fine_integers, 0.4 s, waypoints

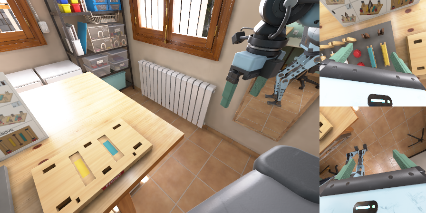R 326 -378 270, 0 0 -100, 0 -100 0, 110. L 461 412 195, 35 16 -92, -9 -97 -21, 110. Base. Head -26 39. Camera 148 -38 482, 70 -34 -62, -44 -90 0
32580,-37773,26985,-31411,-16,0,11000,46096,41245,19468,-28989,1914,-5180,11000,0,0,0,-4557,6736

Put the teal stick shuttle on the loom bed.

32579,-37777,26978,-31415,-15,5,11000,42540,42721,17548,-30581,-2712,-2187,11000,-8,9,1,-4557,6736
